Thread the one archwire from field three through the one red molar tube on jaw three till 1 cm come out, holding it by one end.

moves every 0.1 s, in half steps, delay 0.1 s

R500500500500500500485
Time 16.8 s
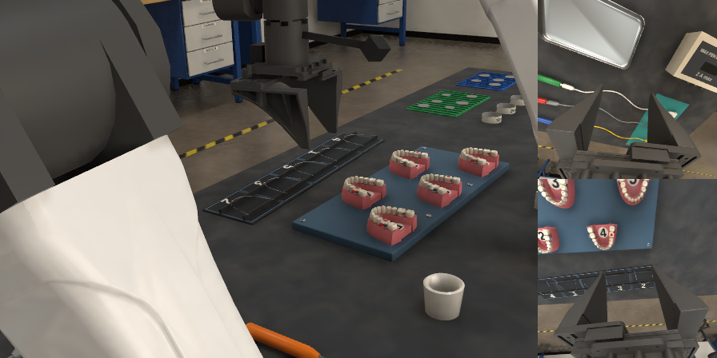C522 R513569452503600498449500414075 L438573324502600499449500414075

R494500513501496502500
R485502532502490503471
R473506557503486505500
R467516580504484507485
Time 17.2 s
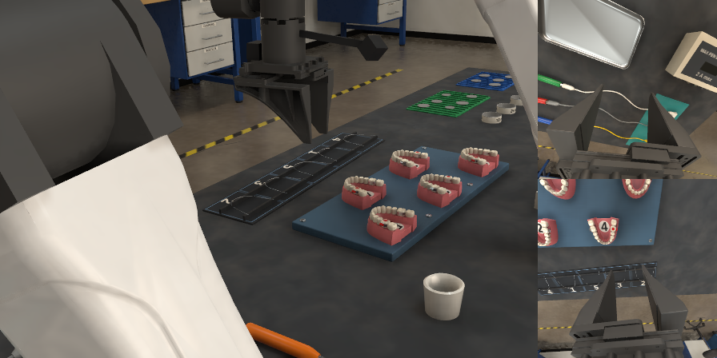C522 R511569456501600499453500412046 L438573325502600499449500414075

R464532594504484507500
R464550597505482504486
R469564583505482504500
R477570559505482504497
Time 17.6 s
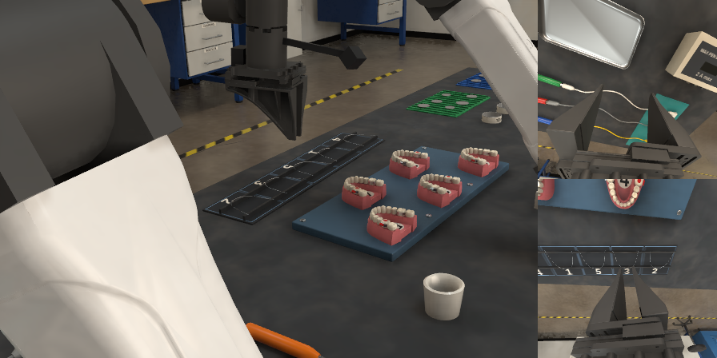C522 R504575472497600502462501407017 L438573325502600499449500414075

R487562535504482507500
R492550520504484507500
R497542509502486503500
R501530504501492502500
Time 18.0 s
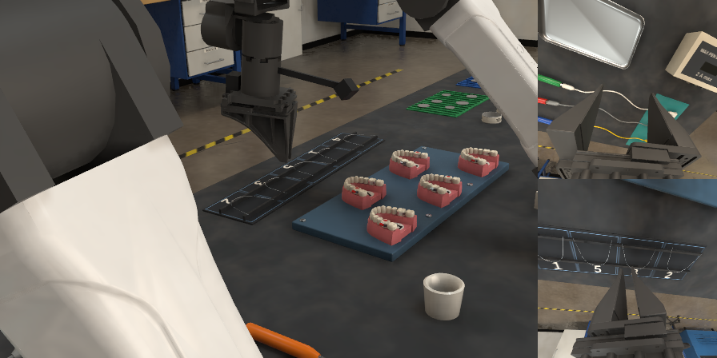C522 R502586478493600505473502404014 L438573325502600499449500414075

R503516505
hold
hold
R498498501
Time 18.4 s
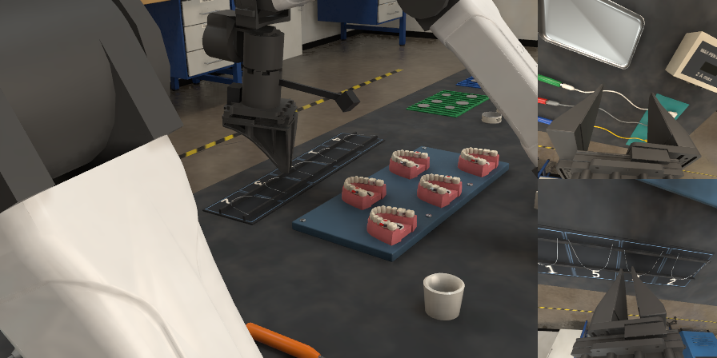C522 R502589479493600505475503403014 L438573325502600499449500414075

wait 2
R498502501
R498506501502498503500
R499510503
R499510503
R499508503501500502500
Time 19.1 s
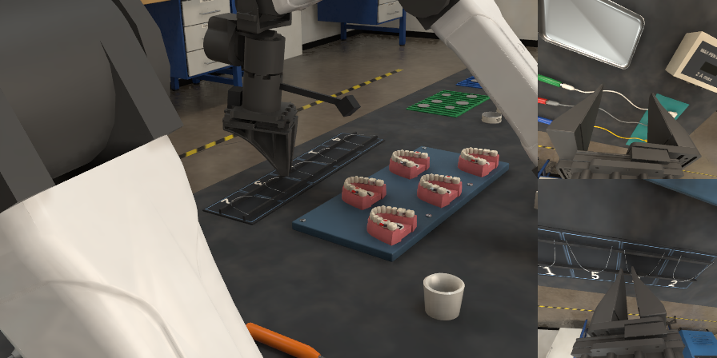C522 R502591479492600505475503403014 L438573325502600499449500414075

R497508499
R501508502
R501506502501500502500
R499504498
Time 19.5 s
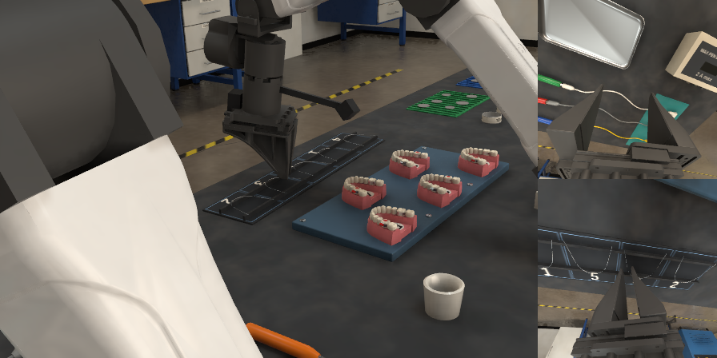C522 R501592479491599506475504403014 L438573325502600499449500414075

hold
R501498502500500500486
R500498500
hold
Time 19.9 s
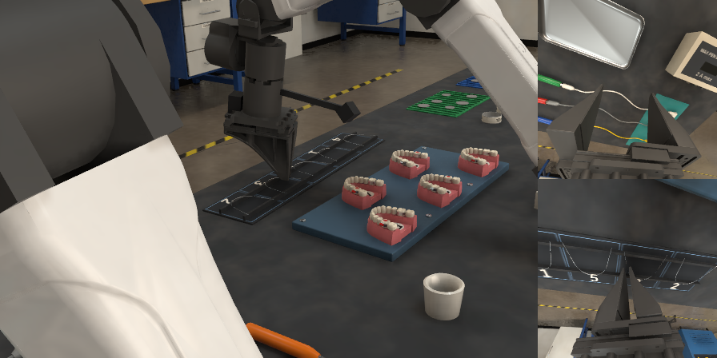C522 R501593479491599506475504403000 L438573325502600499449500414075

hold
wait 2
R502482499
R508462497
R528444491501502502500
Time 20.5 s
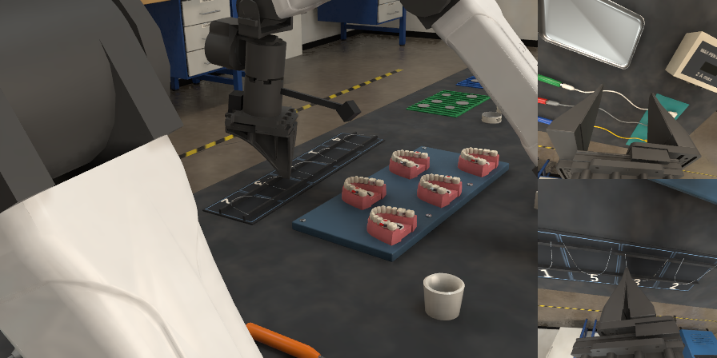C522 R502592479492599506475503403000 L438573325502600499449500414075

R548438485501506502500
R575444479501510502500
R594460475500510500500
R607478469499510498500
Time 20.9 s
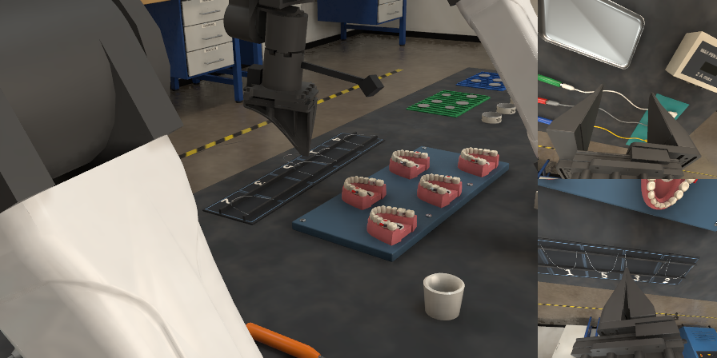C522 R512582476491599507471504404000 L438573325502600499449500414075

R603492467500512500500
R603504467500512500500
R600512469498510501500
R588516473498510501500
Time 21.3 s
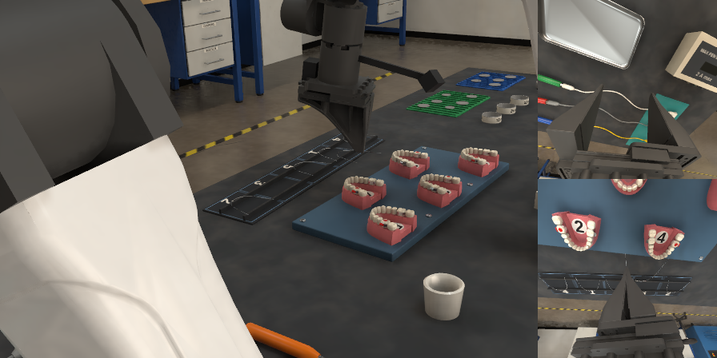C522 R531581470492599507464504407000 L438573325502600499449500414075

R572518474500510500500
R550516478500510500500
R535512484501508502500
R524510489
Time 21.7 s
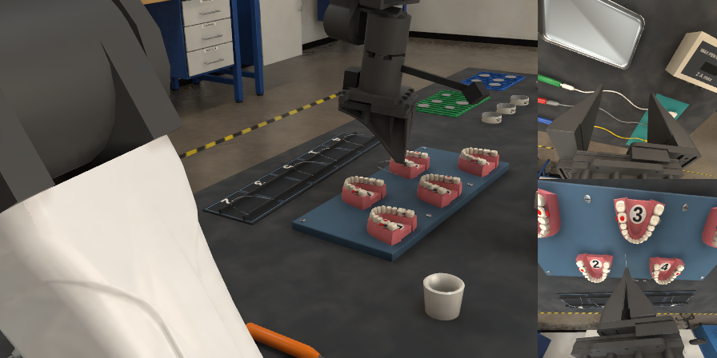C522 R544584466493599507458503409000 L438573325502600499449500414075

R516508492
hold
hold
R502500499
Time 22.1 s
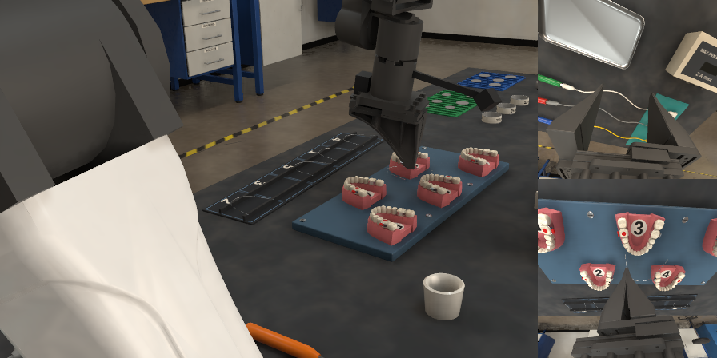C522 R546585464492599508457504410000 L438573325502600499449500414075

hold
hold
hold
R512502499500500500500
R522508497
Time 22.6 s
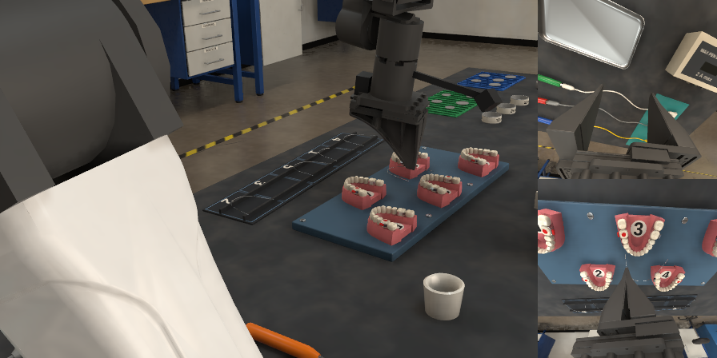C522 R547585464493599508457504410000 L438573325502600499449500414075

R524510496
R519508497500500500500
R511504498
hold
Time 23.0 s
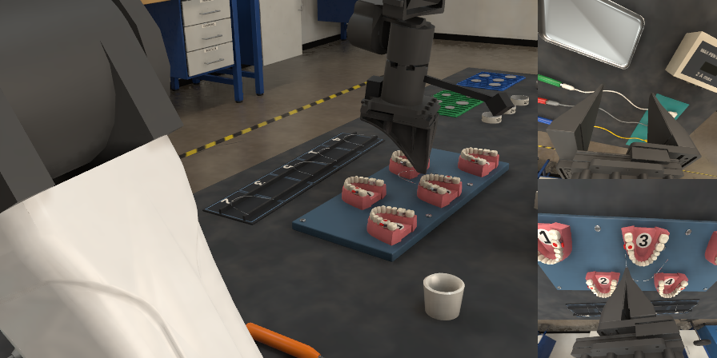C522 R551587464493600507456504410000 L438573325502600499449500414075

R502500499500498500500
hold
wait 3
R500498500500502500500
hold
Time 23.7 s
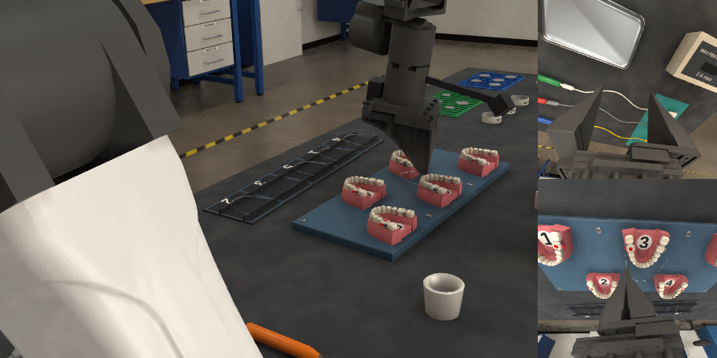C522 R551587463494600507457504410000 L438573325502600499449500414075

R505500497
R506500494
R504500492
R505500497500502500500
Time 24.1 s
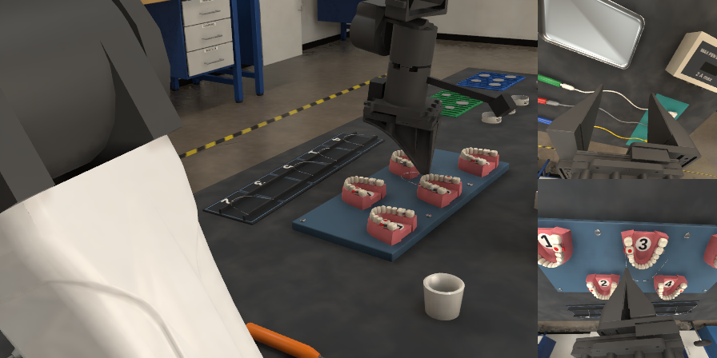C522 R551587462494600507456504410000 L438573325502600499449500414075

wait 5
R506500498
R511500498500500500500
R512500497
R512498497
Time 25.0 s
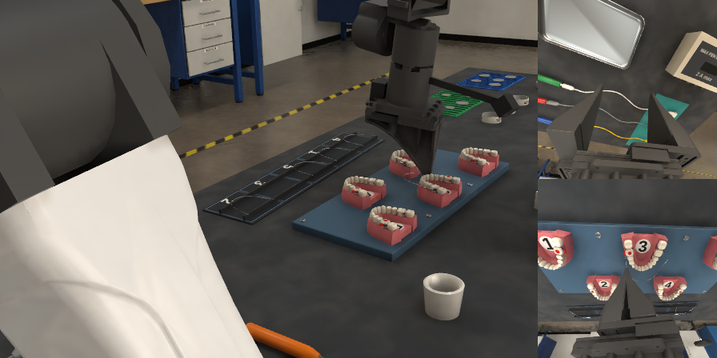C522 R552587462494600507456503410000 L438573325502600499449500414075

R513498494
R513498494
R512500492
R512500492
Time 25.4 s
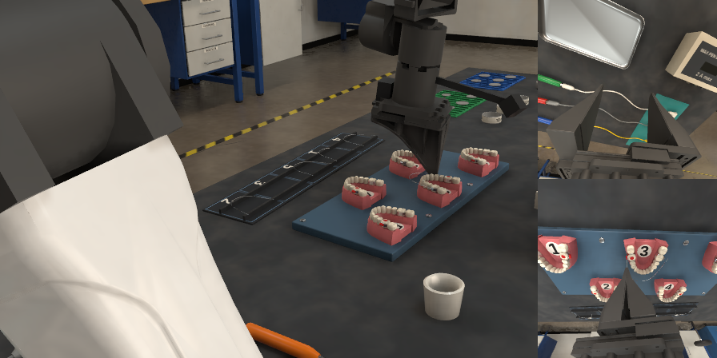C522 R554587461494600507456504410000 L438573325502600499449500414075

hold
hold
hold
hold
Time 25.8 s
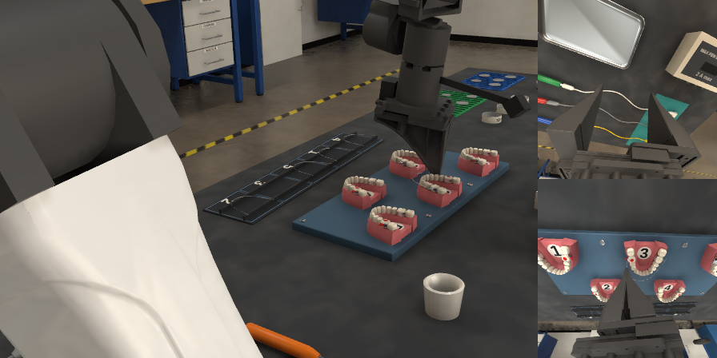C522 R555587461493599508456504410000 L438573325502600499449500414075

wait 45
R512502492
R513502491
hold
hold
hold
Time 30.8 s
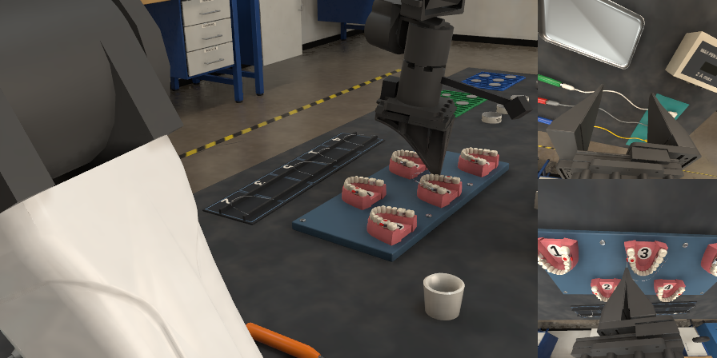C522 R555587461492599508456504410000 L438573325502600499449500414075

hold
hold
hold
R512500492
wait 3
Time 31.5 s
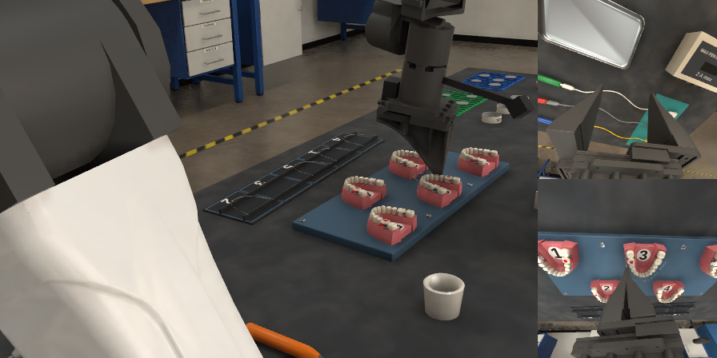C522 R555587460493599507456503410000 L438573325502600499449500414075

R502502499
R495502503
R488502508
R482500512
R479500512500498500500
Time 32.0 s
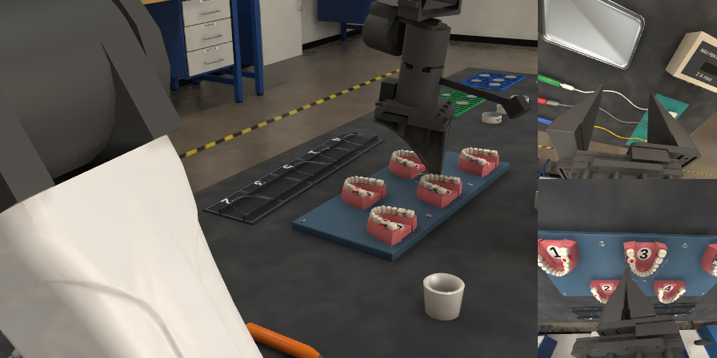C522 R554587461493600507456503410000 L438573325502600499449500414075

R482500512
R485500510
R487500509
R490498507
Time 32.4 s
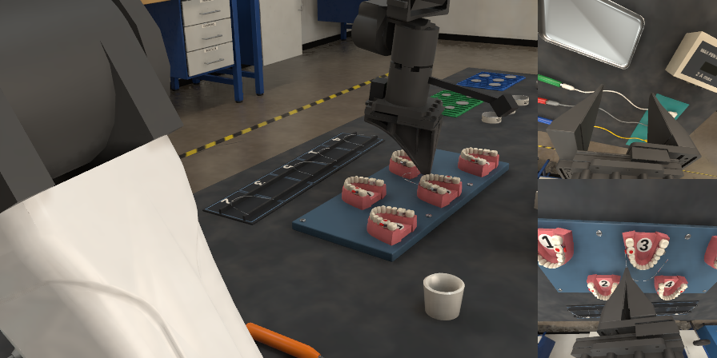C522 R551587463493600507457503410000 L438573325502600499449500414075

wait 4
R498500501
hold
hold
R502498499
R504498495500502500500
hold
hold
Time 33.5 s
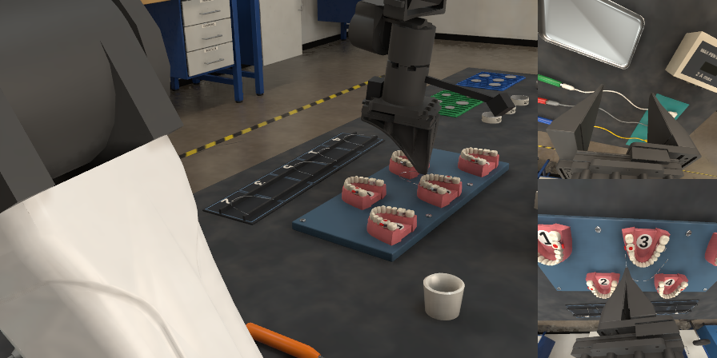C522 R551587463493600507456503410000 L438573325502600499449500414075

hold
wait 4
R506498494
R508500490
hold
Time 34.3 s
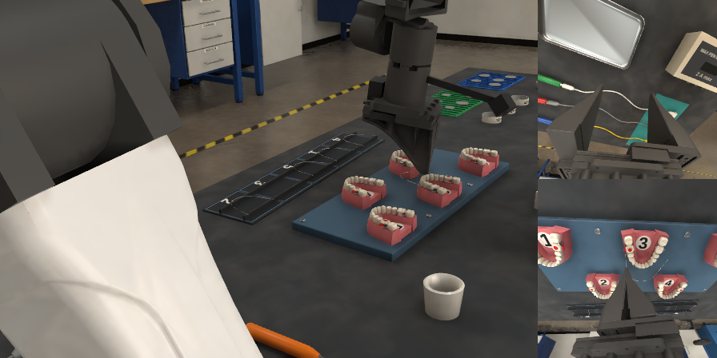C522 R551587463493600507456503410000 L438573325502600499449500414075

hold
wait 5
R506498498
R511498498
R512500497
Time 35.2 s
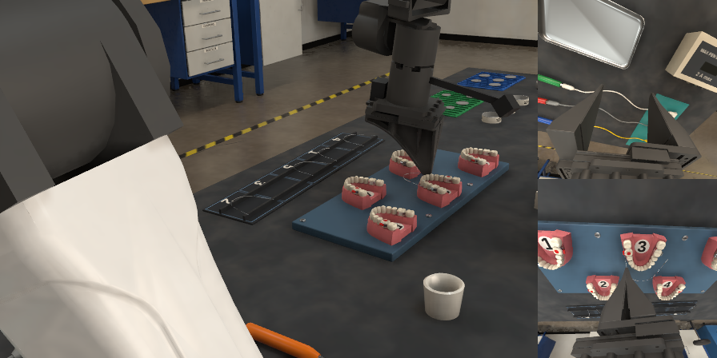C522 R552587462493600507456503410000 L438573325502600499449500414075

R512500497
R511500495
R511500495
R513500494
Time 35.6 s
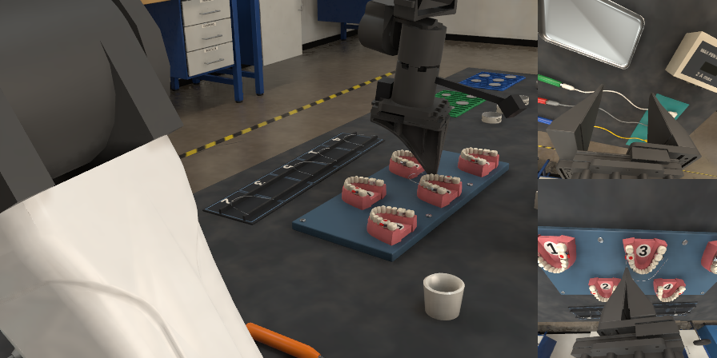C522 R554587461493600507456503410000 L438573325502600499449500414075

R511500495
R507500496
hold
hold
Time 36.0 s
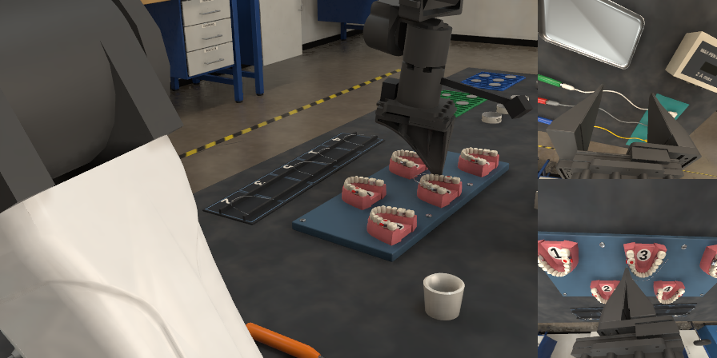C522 R555587460493600507456503410000 L438573325502600499449500414075

hold
hold
R503500498
hold
R503500498
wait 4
R503500501500500500512
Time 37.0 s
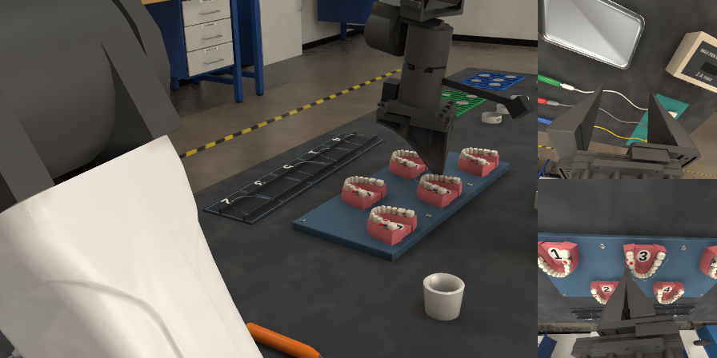C522 R555587460493600507456503410000 L438573325502600499449500414075

hold
R500500493497498502500
hold
R500496493
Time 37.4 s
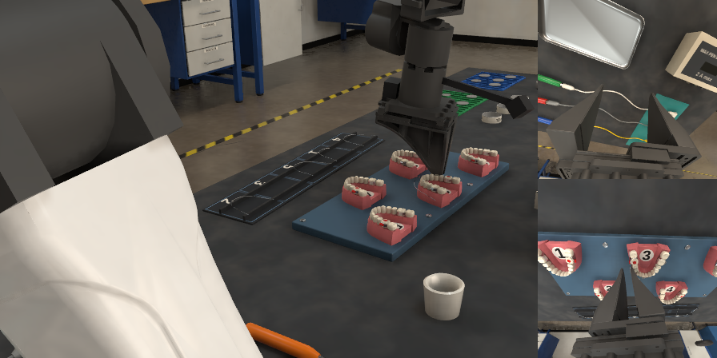C522 R556587461494599508456505411012 L438573325502600499449500414075

R500486493
R501472494
R499454496
R499438498498500501518
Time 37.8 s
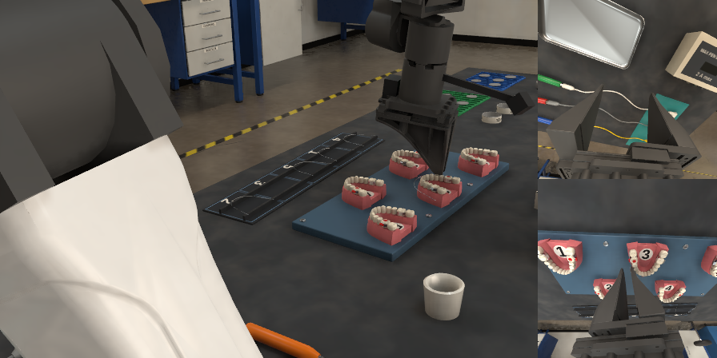C522 R556585461494599508456504410012 L438573325502600499449500414075

R494426502
R494434502
hold
R499486498
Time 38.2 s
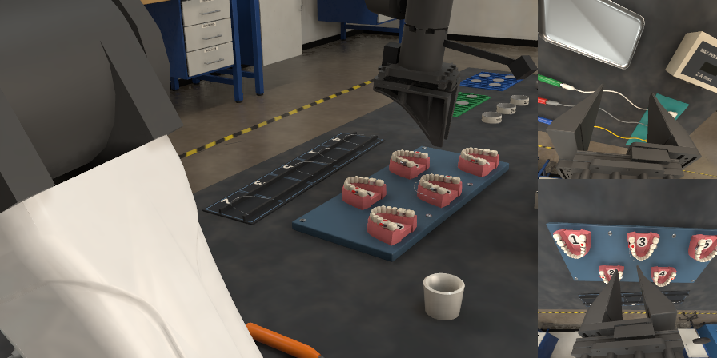C522 R555573461494600508456504410030 L438573325502600499449500414075

hold
hold
hold
hold
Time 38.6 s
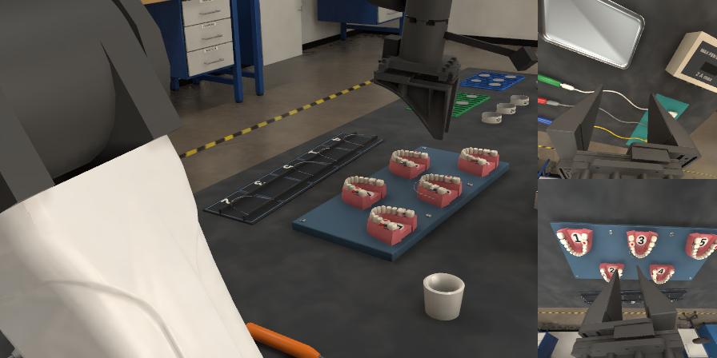C522 R556572461494600507456504410030 L438573325502600499449500414075

hold
hold
hold
hold
